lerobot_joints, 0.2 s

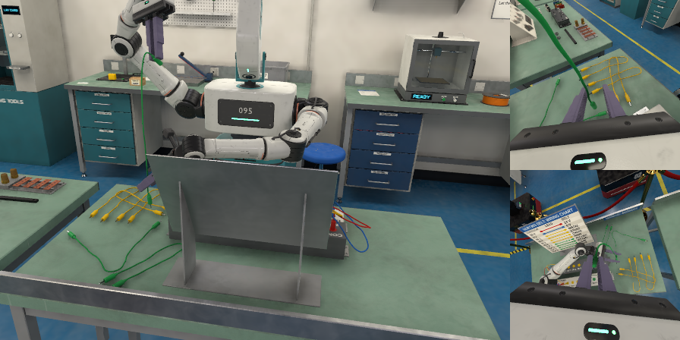R joints 157 40 -96 76 -56 108 69, 396 -216 555, 46 19 -87, -30 -89 -35, 12. L joints 84 -7 -81 58 -60 62 -55, 428 -261 157, -29 -71 -64, -93 36 1, 39. Torso joints 356. Base. Camera 1547 274 725, -91 -15 -39, -18 98 3
{"right_j1.pos": 156.8, "right_j2.pos": 40.0, "right_j3.pos": -96.0, "right_j4.pos": 76.4, "right_j5.pos": -55.7, "right_j6.pos": 107.9, "right_j7.pos": 69.0, "right_grip.pos": 10, "left_j1.pos": 84.0, "left_j2.pos": -7.0, "left_j3.pos": -81.2, "left_j4.pos": 58.1, "left_j5.pos": -60.4, "left_j6.pos": 62.5, "left_j7.pos": -55.2, "left_grip.pos": 30, "t1.pos": 355.6, "forward.pos": 0.0, "left.pos": 0.0, "turn_left.pos": 0.0}

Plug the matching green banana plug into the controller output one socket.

{"right_j1.pos": 156.8, "right_j2.pos": 40.0, "right_j3.pos": -95.9, "right_j4.pos": 76.4, "right_j5.pos": -55.7, "right_j6.pos": 107.9, "right_j7.pos": 69.0, "right_grip.pos": 0, "left_j1.pos": 84.0, "left_j2.pos": -8.9, "left_j3.pos": -80.7, "left_j4.pos": 53.5, "left_j5.pos": -60.0, "left_j6.pos": 63.9, "left_j7.pos": -57.7, "left_grip.pos": 30, "t1.pos": 355.7, "forward.pos": -0.1, "left.pos": 0.1, "turn_left.pos": 0.0}
